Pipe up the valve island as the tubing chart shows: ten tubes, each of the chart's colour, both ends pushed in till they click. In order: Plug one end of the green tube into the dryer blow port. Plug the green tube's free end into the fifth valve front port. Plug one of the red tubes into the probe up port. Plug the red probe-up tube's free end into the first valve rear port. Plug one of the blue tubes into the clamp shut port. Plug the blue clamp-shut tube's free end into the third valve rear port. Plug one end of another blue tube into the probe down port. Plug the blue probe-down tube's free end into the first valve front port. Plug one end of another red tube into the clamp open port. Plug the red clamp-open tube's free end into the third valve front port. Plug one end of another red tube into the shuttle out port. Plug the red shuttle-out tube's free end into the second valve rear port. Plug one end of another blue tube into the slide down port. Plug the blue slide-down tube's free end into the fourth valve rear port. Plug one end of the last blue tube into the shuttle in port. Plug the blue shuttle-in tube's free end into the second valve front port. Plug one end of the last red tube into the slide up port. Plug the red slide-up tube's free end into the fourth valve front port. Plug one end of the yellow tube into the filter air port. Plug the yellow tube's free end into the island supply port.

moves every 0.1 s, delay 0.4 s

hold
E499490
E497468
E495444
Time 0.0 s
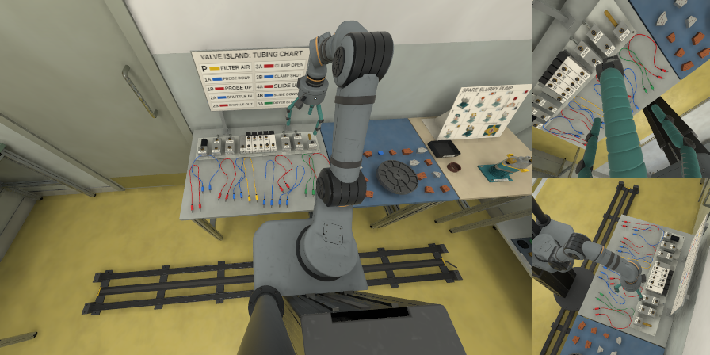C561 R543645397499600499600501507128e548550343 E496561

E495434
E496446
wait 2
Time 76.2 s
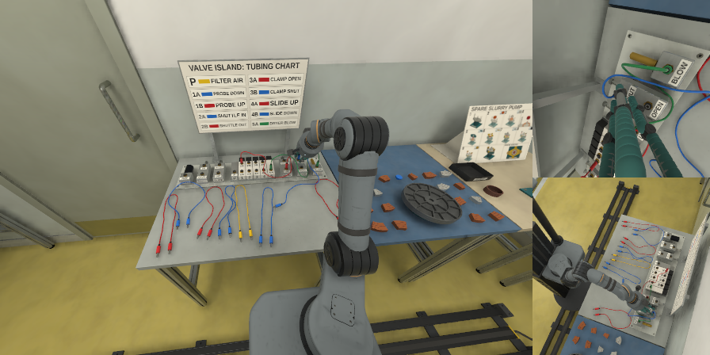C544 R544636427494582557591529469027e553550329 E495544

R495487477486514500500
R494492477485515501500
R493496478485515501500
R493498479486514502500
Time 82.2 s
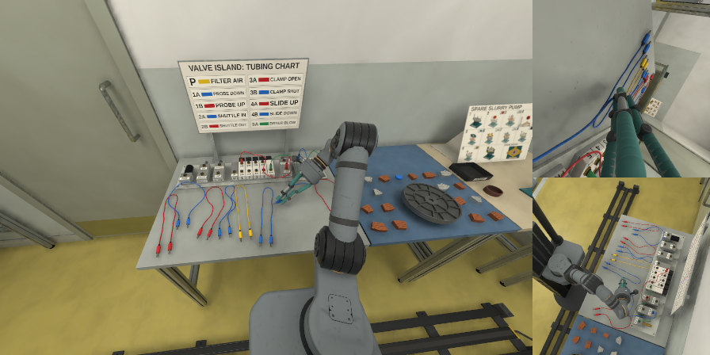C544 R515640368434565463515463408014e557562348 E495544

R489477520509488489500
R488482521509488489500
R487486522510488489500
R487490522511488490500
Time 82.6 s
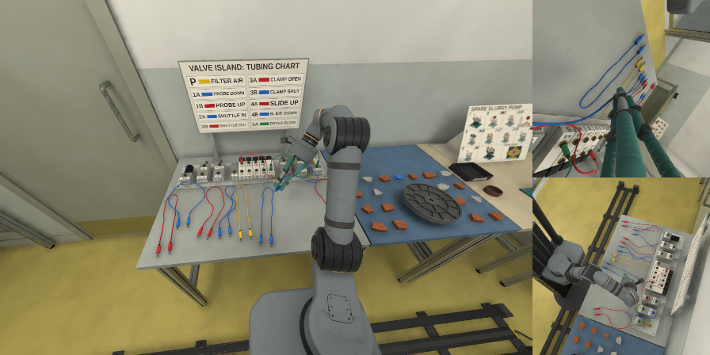C544 R512626374455581462525471408014e547558344 E495544

R487492522511488491500
R488493521512489491500
R488493521512489491500
R488493520513488491500
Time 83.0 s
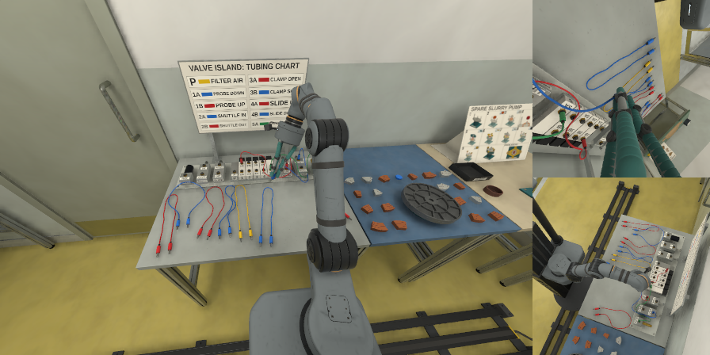C544 R506620383475592469538480410014e536562349 E495544

R489494520513488492500
R489494520513488493500
R490494520514488493500
R489494520514488494500
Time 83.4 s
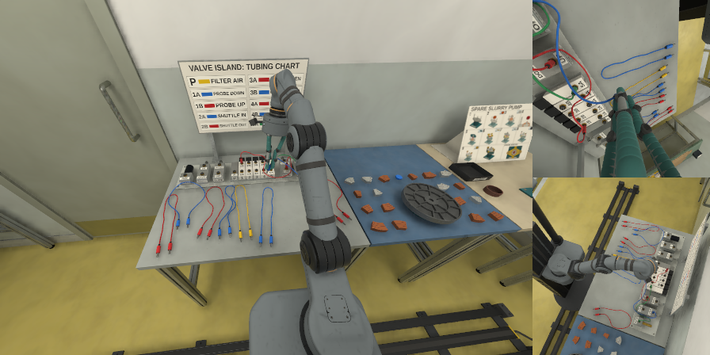C544 R501617392491598484551491415014e525566352 E495544

R490494520515489495500
R490494520515488496500
R491494520515488496500
R490495520515488497500
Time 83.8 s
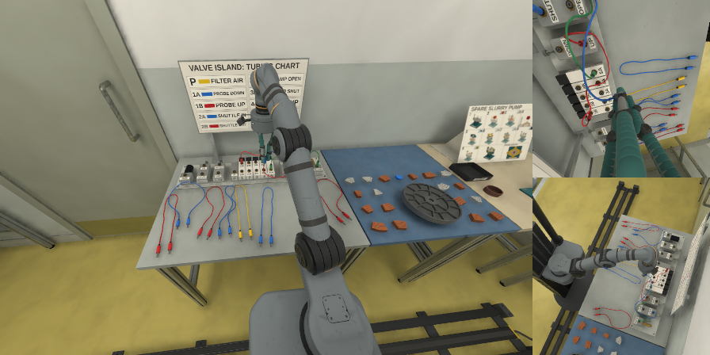C544 R497615400501600500564500423014e517566350 E495544

R490497521515488498500e511495487
R491500522515488499500e515498488
R492503523516488500500
R491510523516488501500
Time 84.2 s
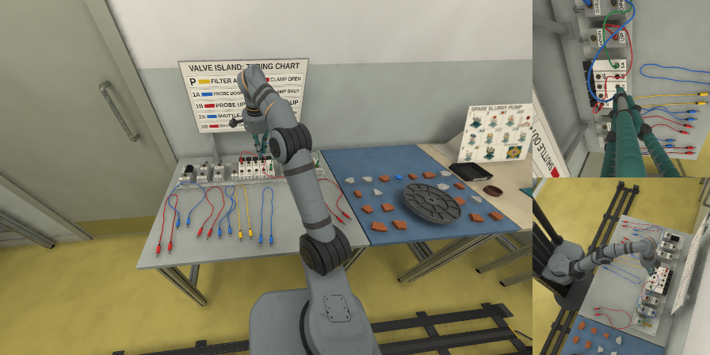C544 R493614408506597523577510437014e517563344 E495544

R492518521515488501500
R494528518512490502500
R495535514510492502500
R496533509506495502500
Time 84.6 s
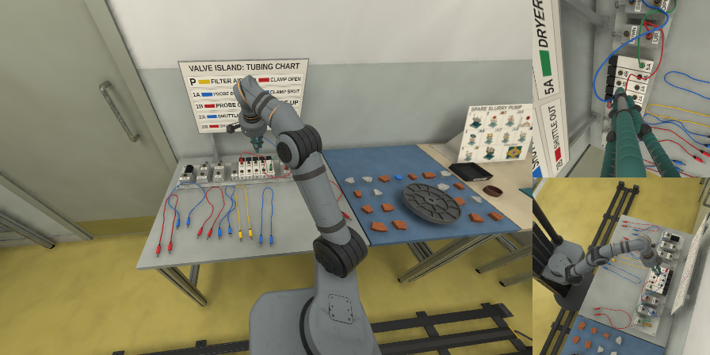C544 R489616418502589545587521455014e523563339 E495544

R498526505
R500514503
R501505501
hold
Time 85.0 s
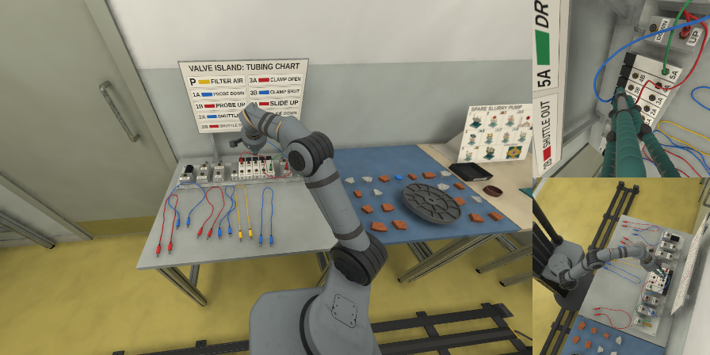C544 R487630425494581558591529469014e528567337 E495544

hold
hold
hold
hold
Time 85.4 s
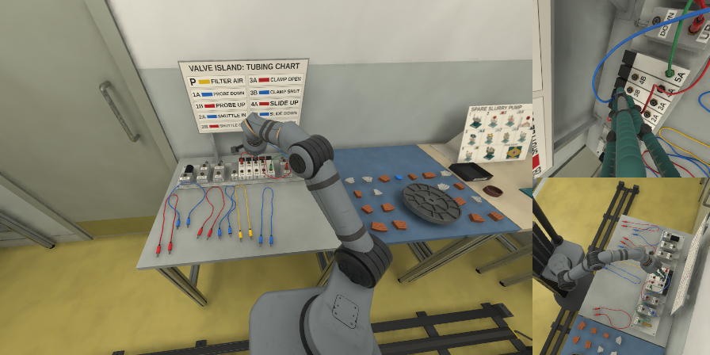C544 R487632425494581558590529469014e528568337 E495544

R500501500
R500503499
R500504499499500501500
R500504499
R500504499500500501500
R500504498500500501500
R501504499500500501500
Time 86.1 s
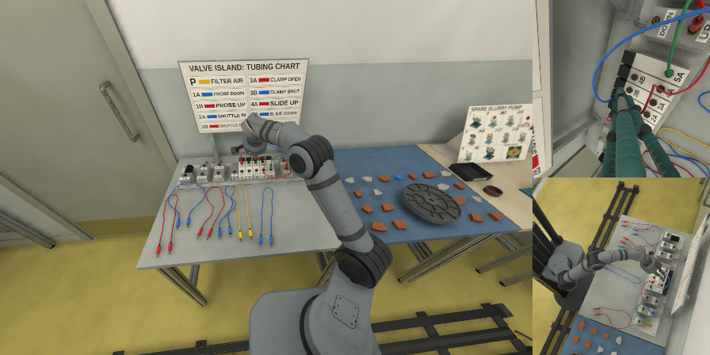C544 R487633425494582557590529468014e528568337 E495544

R501505500
R500505500
R499505500
R500505500
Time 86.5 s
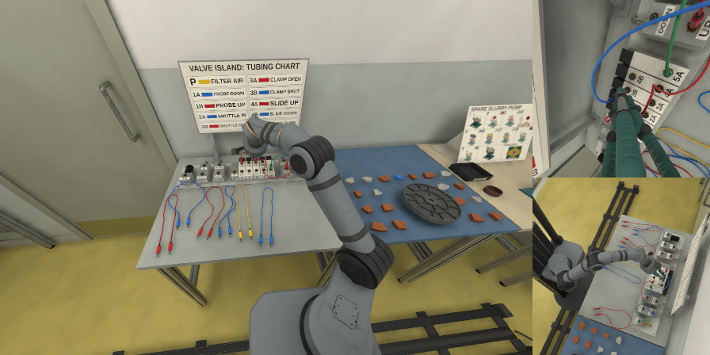C544 R487635424492582557590530468014e529568337 E495544

R500504500
R500505500
R499507500
R499508500
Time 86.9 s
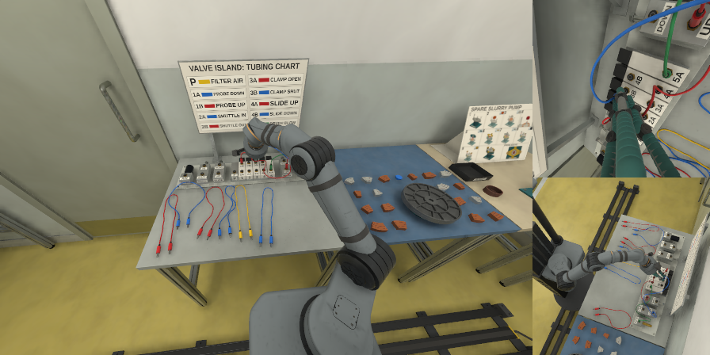C544 R487637424492582557590530468014e529569337 E495544

R499508500
R499508500
R499508500
R499510500
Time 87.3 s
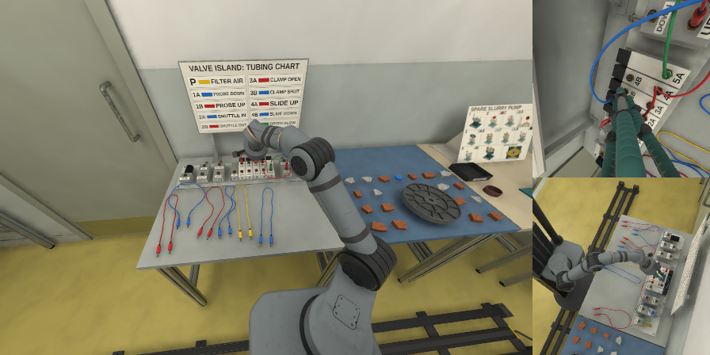C544 R487638425492581558590531469014e529570337 E495544

R499512500
R499501501499500500500
hold
hold
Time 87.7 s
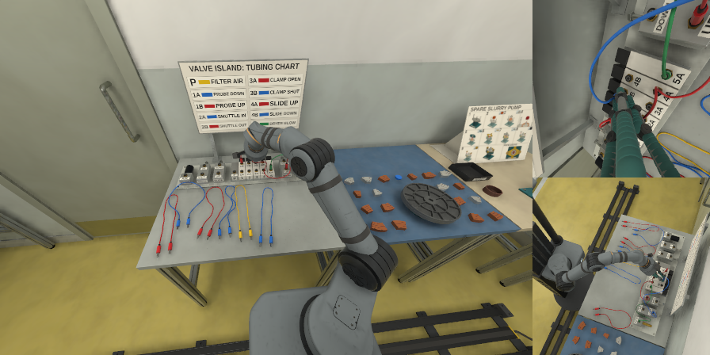C544 R487639425492581558590531469014e529570337 E495544

hold
hold
hold
R499504499499499500500
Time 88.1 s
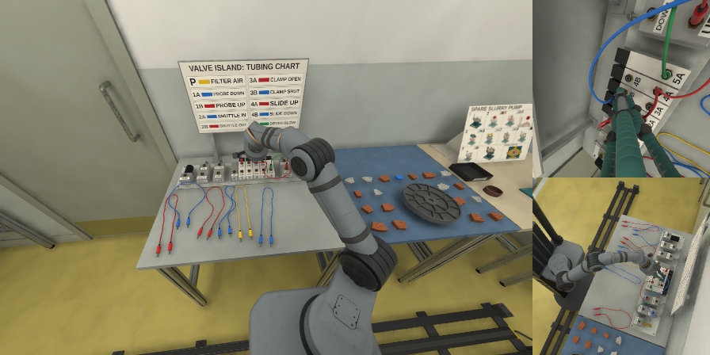C544 R487639424493582557590530468014e529570337 E495544

R499508498
R499512498
R499515498
R499518498
R499518497497500500500
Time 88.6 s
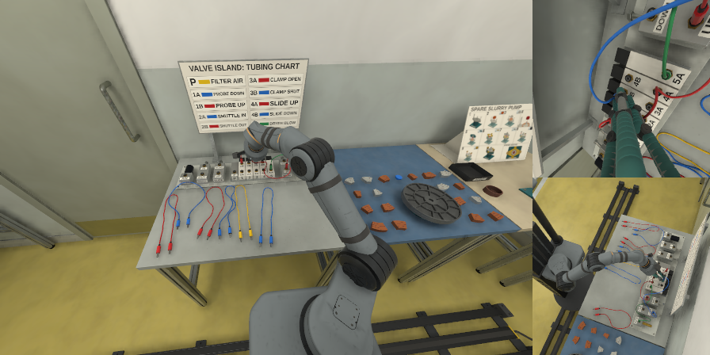C544 R487639425492581558590531469014e529570337 E495544

hold
hold
R500512498
R499507499
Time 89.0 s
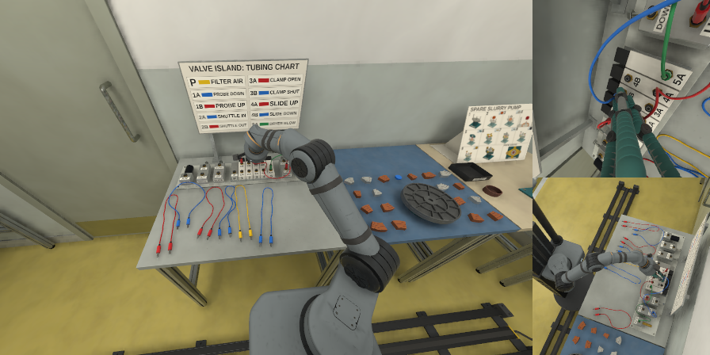C544 R487641425491580560590532470014e529571337 E495544

R499503500
R499500500
R499499500
hold
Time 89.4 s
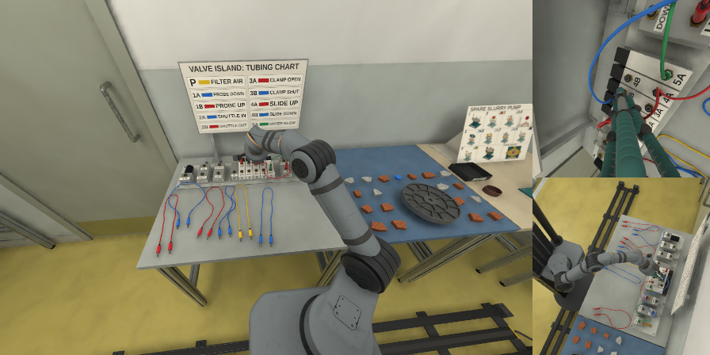C544 R487640425492581559590532470014e530570337 E495544

hold
R499499499500500500513
hold
hold
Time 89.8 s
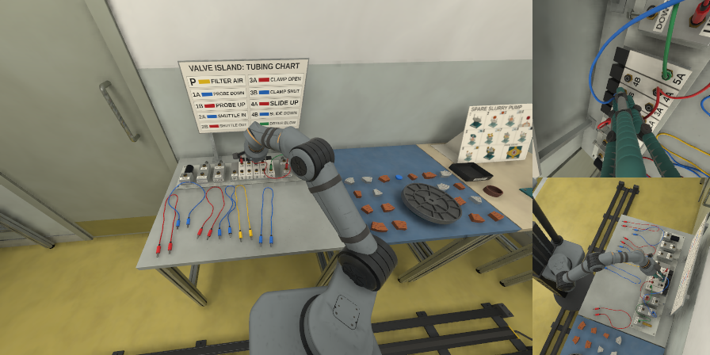C544 R487640424492582557590530469014e529570337 E495544

hold
hold
hold
R502493495
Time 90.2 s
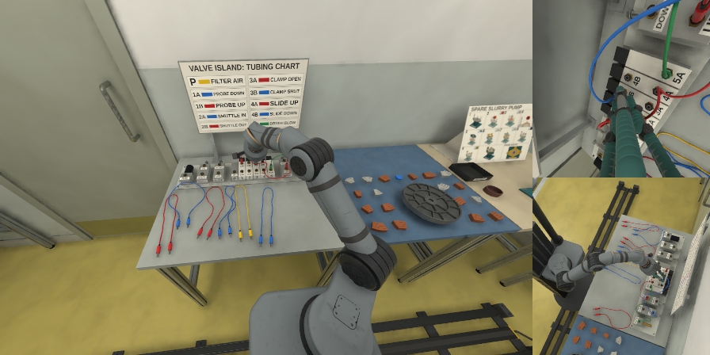C544 R487640424492582557590530469027e529570337 E495544

R503479486
R504466475499500500500
R504460467497501500500
R507463462492502499500
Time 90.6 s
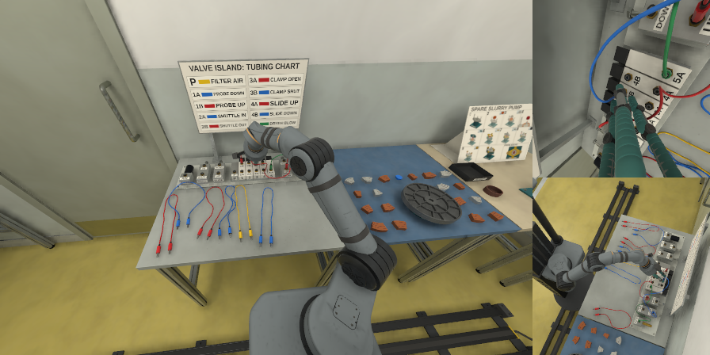C544 R487639423492582557590530469027e530569336 E495544

R508471458486502498500
R509482456482502498500
R509491456480502498500
R510498458479503498500
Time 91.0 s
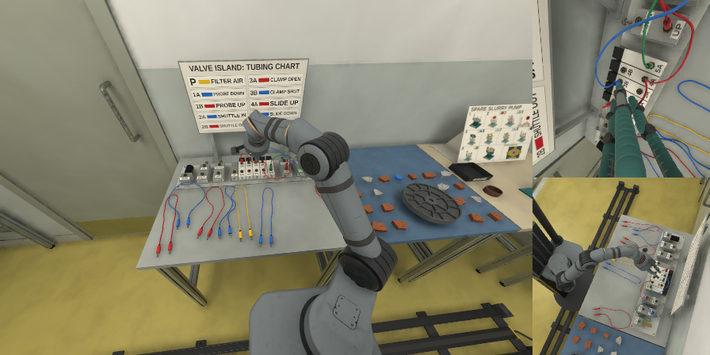C544 R490622408493586551590528465027e534559328 E495544

R509503460479503498500
R509506462480502498500
R509506464480502498500
R509507464480503499500
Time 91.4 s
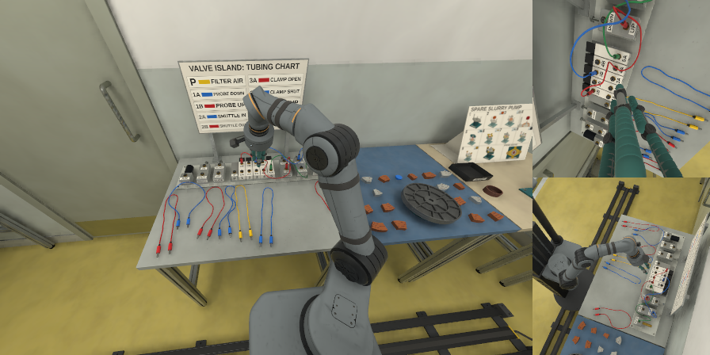C544 R494618389496597525589515457027e534554326 E495544

R508509464479503499500
R509511465479502499500
R508514466480502499500
R509517465480502499500
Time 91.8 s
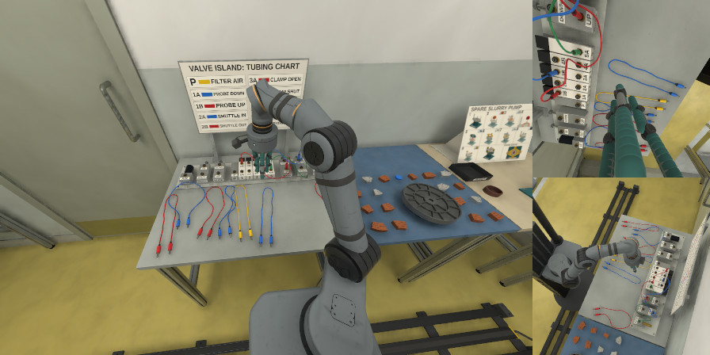C544 R498620374498600497587500452027e534554329 E495544

R509519465480502499500e504510511
R509522465480502500500
R510525464481502500500
R508523468484502501500
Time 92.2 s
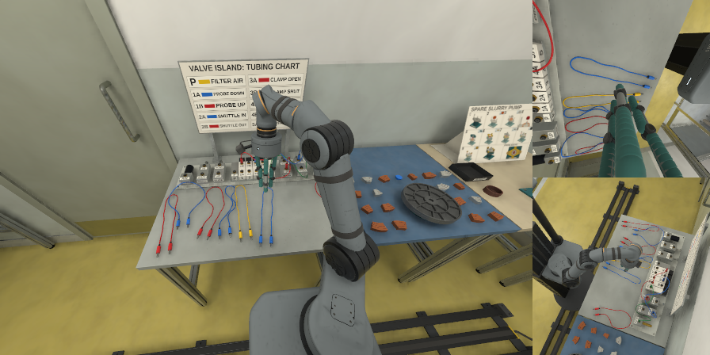C544 R502626359499595468586485451027e534556332 E495544

R507519475489501501500
R505512484494501500500
R502505493
R500501499499500500500
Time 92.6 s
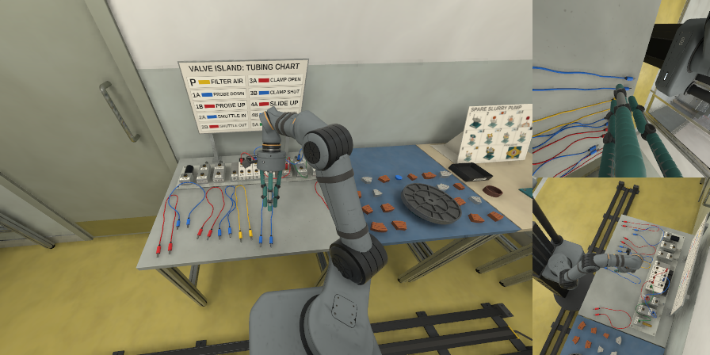C544 R505636346497585447585474454027e537560336 E495544

hold
hold
hold
R499506491495499500500
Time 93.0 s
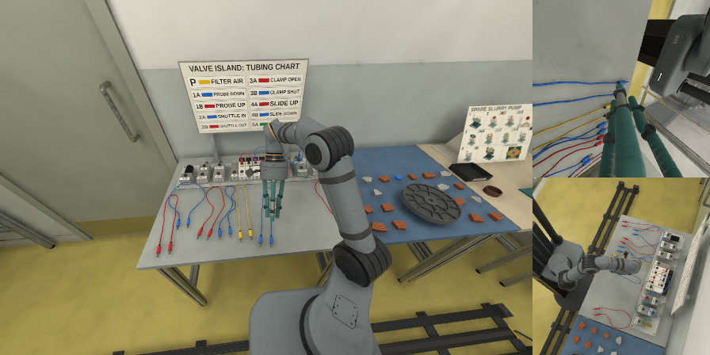C544 R506639342497581442584471455027e537561336 E495544

R499512482488499501500
R499515479484499501500
R499515479483498501500
R499518480484498501500
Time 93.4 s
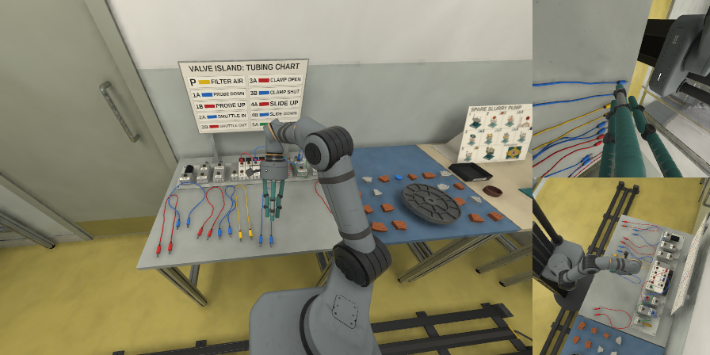C544 R506640340497580440585470456027e537562337 E495544

R499520484487499500500
R500519490492500500500
R500515495
R500508498
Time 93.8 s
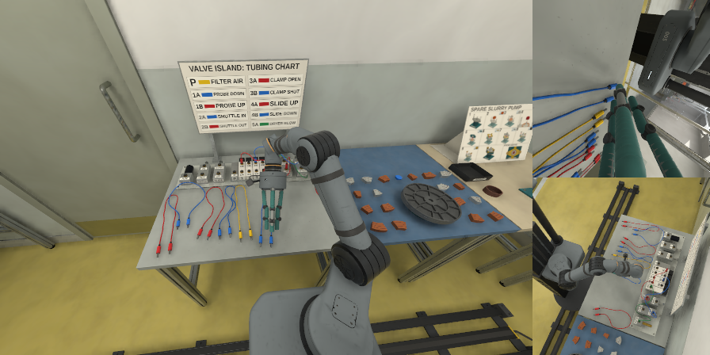C544 R506648330498561421586461468027e533570345 E495544

hold
hold
hold
hold
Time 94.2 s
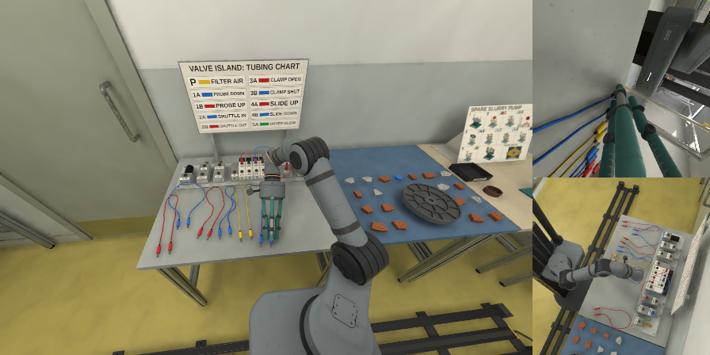C544 R506653328498557418586459470027e531576349 E495544

R500501500500500500490
R500502500500500500490
R500502500500499500474
hold
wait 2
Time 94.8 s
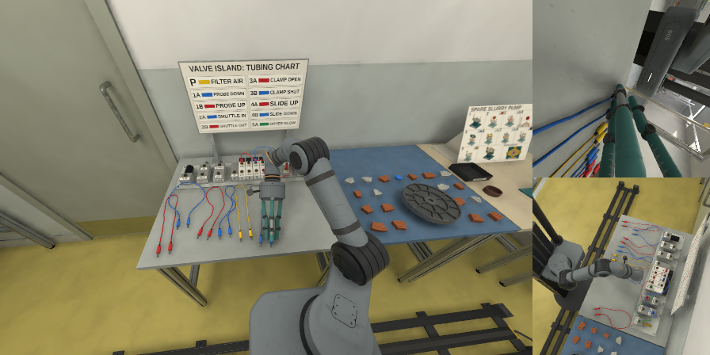C544 R506653328498557418586459470020e531576349 E495544

hold
hold
hold
R500483500502500500500
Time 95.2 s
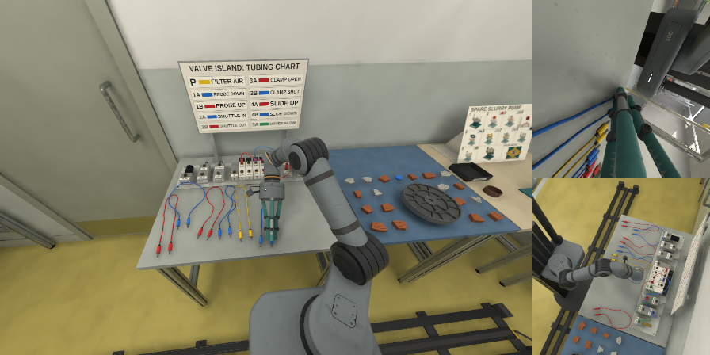C544 R506653328499557418586459471015e530576349 E495544

R500465501504500500500
R500454504508498499500
R501450509511496499500e507471475
R502453521514495500500
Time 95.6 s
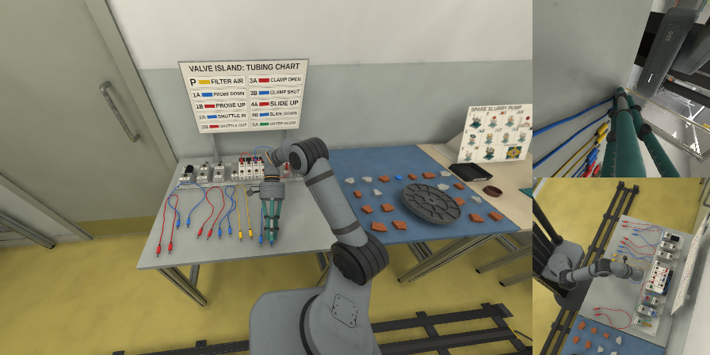C544 R506651328498557418586460470014e531574347 E495544

R505461532516495500500
R507474541516495500500
R507484544517495500500
R507490544518495500500
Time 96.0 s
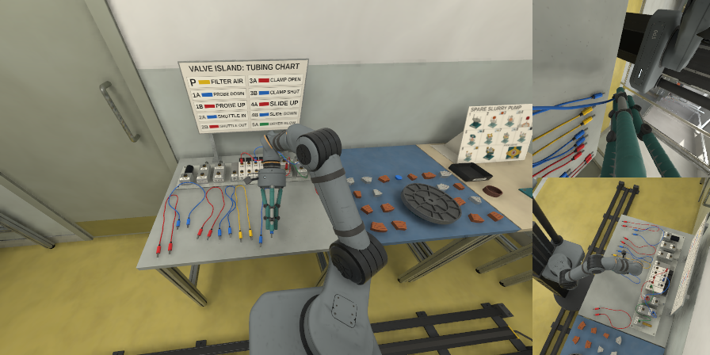C544 R506630333501571430588466467014e535561337 E495544

R508492544519495501500
R508493542519495502500
R508492541519495502500
R508492541520495503500
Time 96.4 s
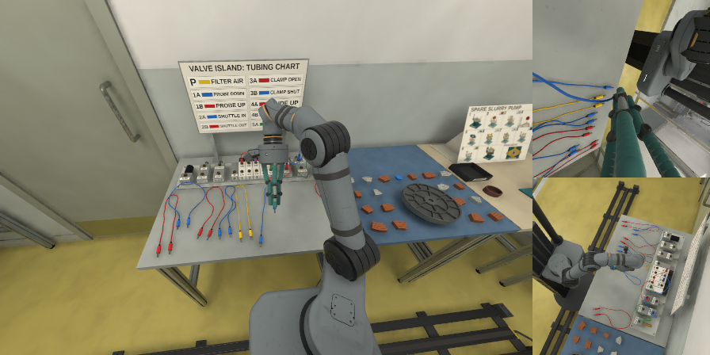C544 R509621351504587451590476465014e534557336 E495544

R508493541520495503500
R508494540519495503500e513499492
R508494540519495504500e516499492
R509494540519495505500e518498490
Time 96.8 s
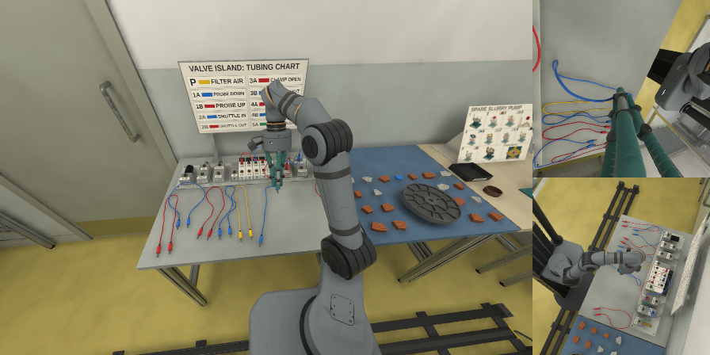C544 R512618369504597477594489467014e536556335 E495544

R510494541520495505500
R510495542519495505500
R509494544519495506500
R510497547519495506500
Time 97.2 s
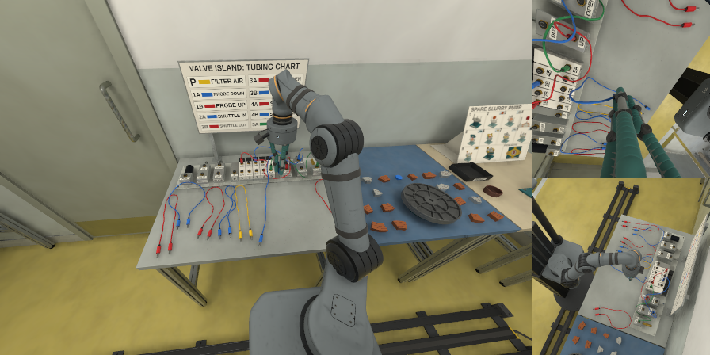C544 R516615386499600504596502472014e542555332 E495544

R511501548519495506500
R512511548518495506500
R511522545517495506500
R508532537514496506500
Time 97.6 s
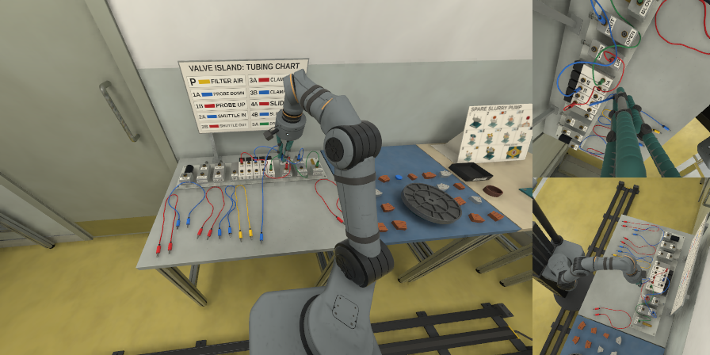C544 R519613402491596527597514480014e549555329 E495544

R506537527510497504500e513520506
R504534518e507518507
R503525511
R501514505500500501500
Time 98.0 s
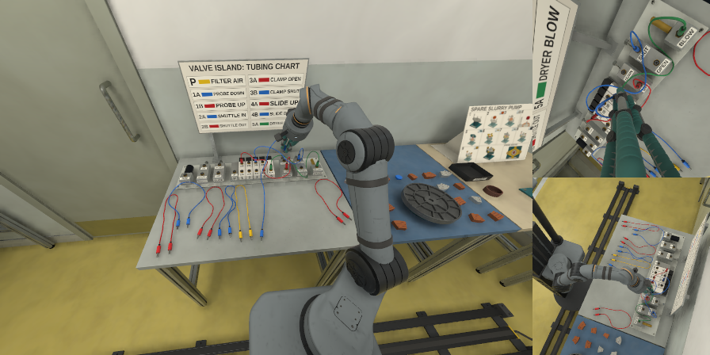C544 R523620421482586548596525492014e556559331 E495544

hold
R500501500
R500501500
hold
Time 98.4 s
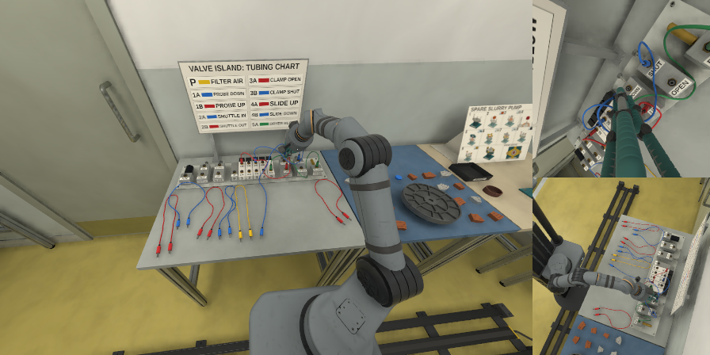C544 R525633428478582553596528495014e558565334 E495544

hold
hold
hold
hold
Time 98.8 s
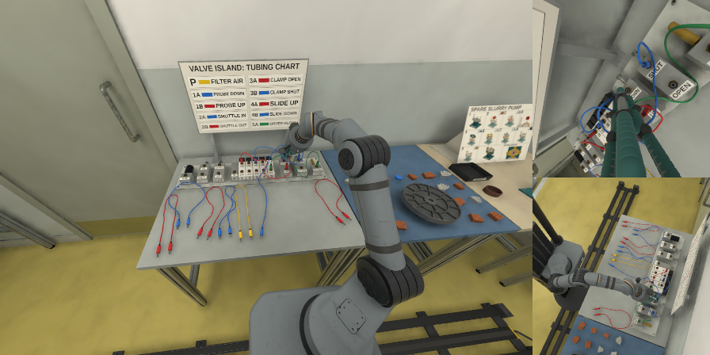C544 R525633429478582553596529495014e558565334 E495544

hold
R500501500
R499504500
R499505500
R499505500
R500505499
R500506499
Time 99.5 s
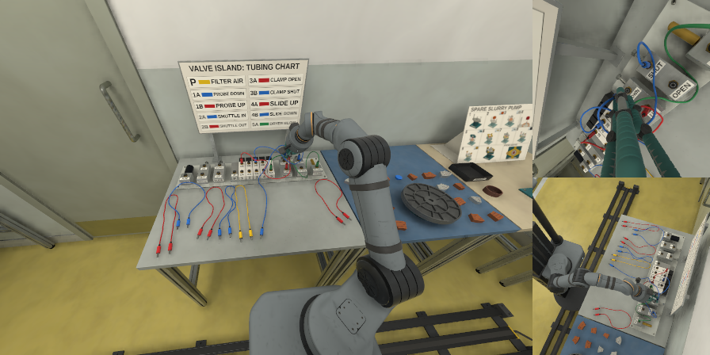C544 R525634429478582553596529495014e558565334 E495544

R500506500
R500505500
R500505500
R499505499
